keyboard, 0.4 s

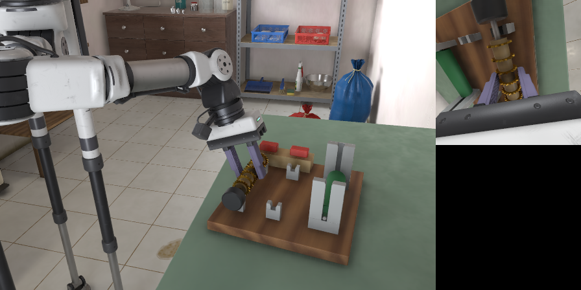R 60 394 672, 34 93 -15, -85 37 36, 35. Camera 453, -1 44 90, 100 2 0

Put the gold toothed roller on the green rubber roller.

> d52 r60 s22 k1 l3 x34
